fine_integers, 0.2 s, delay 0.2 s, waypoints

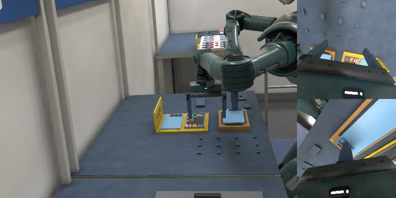R 282 32 47, 1 0 -100, 18 98 0, 0. L 298 299 98, 0 0 -100, 94 35 0, 110. Base. Camera -234 1605 592, 49 -83 -29, -87 -48 -9
28200,3159,4718,2798,31222,51,0,29806,29880,9787,17932,25764,-39,10955,0,0,0

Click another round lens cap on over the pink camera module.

28212,3173,3927,2808,31302,0,3,29899,29872,9633,17938,25779,-68,10955,8,-6,2
